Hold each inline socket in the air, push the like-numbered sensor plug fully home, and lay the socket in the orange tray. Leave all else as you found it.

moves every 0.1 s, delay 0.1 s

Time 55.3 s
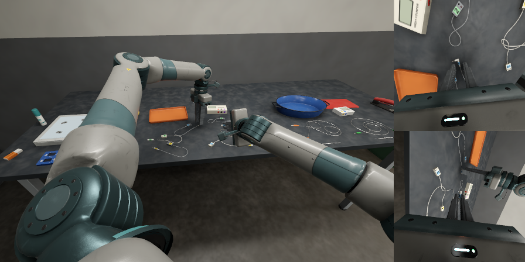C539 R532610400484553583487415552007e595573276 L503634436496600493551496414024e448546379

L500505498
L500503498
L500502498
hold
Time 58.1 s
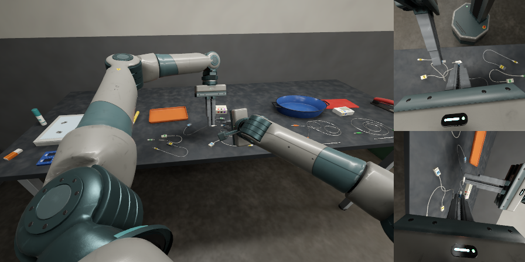C539 R532610400484553583487415552007e595573276 L517613400505590457402496482005e444546379

hold
hold
L500499499
hold
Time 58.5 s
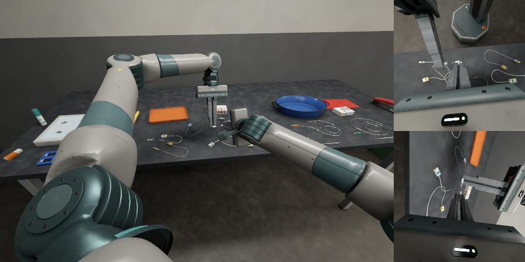C539 R532610400484553583487415551007e595573276 L518613399505590456402497482005e445546379

hold
hold
hold
hold
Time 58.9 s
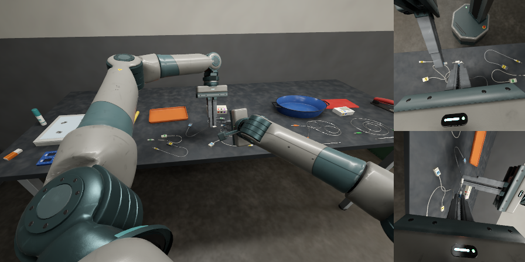C539 R532610400484553583487415551007e595573276 L518613400505590456402497482005e445546379

L503498498
L506497498
L508497499
L508498499
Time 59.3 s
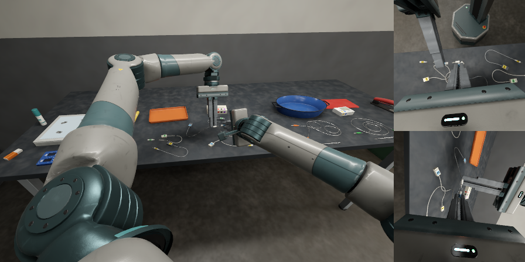C539 R532610400484553583487415551007e595573276 L519613400505590456402497482005e446546379

L507498500
L507499500
L507499500500499499500
L507499500
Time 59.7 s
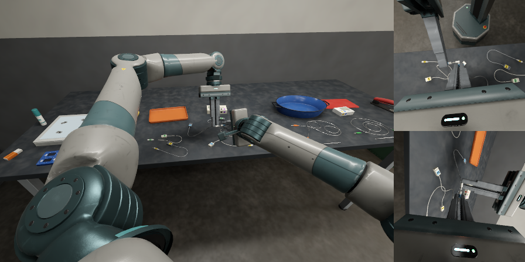C539 R532610400484553583487415551007e595573276 L521613400505590456402497482005e448546379

hold
L504498499501500499500
hold
hold
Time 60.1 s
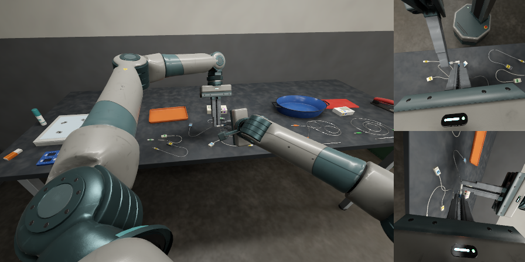C539 R532610400484553583487415552007e595573276 L522613400505590457402497482005e449546380

hold
hold
hold
L504499499500500499500
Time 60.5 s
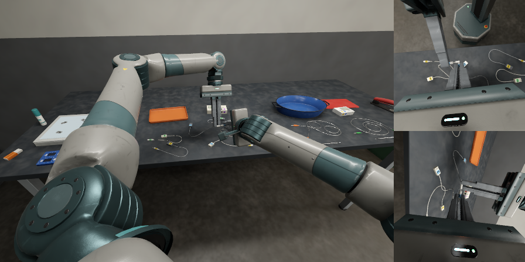C539 R532610400485553583487415552007e595573276 L522613400506590457402497482005e449546380

L506499499
L509499500500500498500
L510498500
L511498500500500497500
